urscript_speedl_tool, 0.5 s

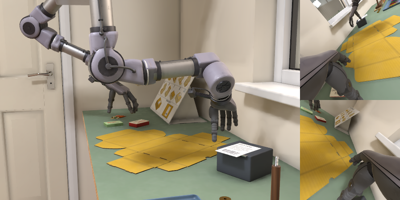R 214 290 1108, 0 100 7, 32 -7 94, 96, tips 15 -12 123, 26 105 124, 5 106 125, -16 106 122, -40 102 103. L -132 290 1513, 6 100 -3, -92 7 38, 96, tips 15 12 123, 26 -105 124, 5 -106 125, -16 -106 122, -40 -102 103. Base. Camera 1180, 0 16 99, 100 1 0

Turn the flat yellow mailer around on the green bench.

speedl(in_tool([0.085, 0.131, 0.085, -0.04, 0.04, -0.99]), a=5) # right
rq_move(0) # right
set_thumb([0.000, 0.000, 0.000]) # right
set_index([0.000, 0.000, 0.000]) # right
set_middle([0.000, 0.000, 0.000]) # right
set_ring([0.000, 0.000, 0.000]) # right
set_little([0.000, 0.000, 0.000]) # right
speedl(in_tool([0.146, 0.079, 0.069, 0.06, 0.03, 0.61]), a=5) # left
rq_move(0) # left
set_thumb([0.000, 0.000, 0.000]) # left
set_index([0.000, 0.000, 0.000]) # left
set_middle([0.000, 0.000, 0.000]) # left
set_ring([0.000, 0.000, 0.000]) # left
set_little([0.000, 0.000, 0.000]) # left
set_base([0.000, 0.000, 0.000])
